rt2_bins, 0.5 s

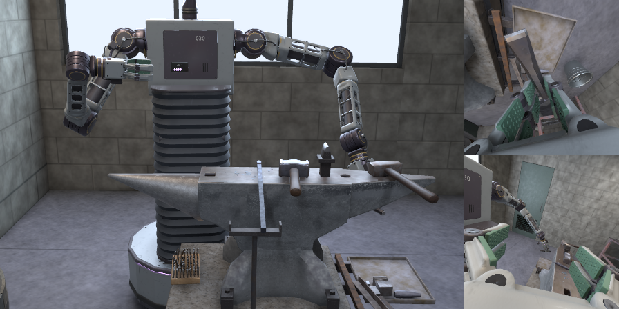R 449 -128 1099, -14 99 -7, 99 14 -2, 112. L 524 632 647, 54 20 -82, -34 94 1, 20. Camera 2102 -12 1310, -95 9 -29, 9 100 1

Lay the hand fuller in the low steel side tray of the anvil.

0 128 128 128 128 128 128 0 143 163 64 126 129 141 255
